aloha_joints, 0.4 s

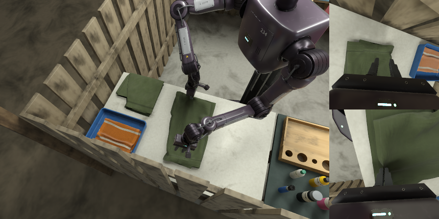R joints 79 26 -126 100 -46 -19 22, 377 -97 56, 6 6 -100, 67 74 9, 3. L joints 15 -2 0 86 5 -81 52, 596 222 147, 34 -1 -94, 79 -53 30, 30. Torso joints 880. Base. Camera 685 505 1211, -9 -45 -89, -93 36 -9
[0.255, -0.030, 0.007, 1.505, 0.094, -1.407, 0.910, 0.27, 1.373, 0.455, -2.202, 1.742, -0.796, -0.328, 0.383, 0.02, 0.880, 0.000, 0.000, 0.000]

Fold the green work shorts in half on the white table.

[0.254, -0.030, 0.007, 1.506, 0.094, -1.407, 0.910, 0.27, 1.353, 0.464, -2.215, 1.740, -0.773, -0.346, 0.367, 0.04, 0.880, 0.000, 0.000, 0.000]
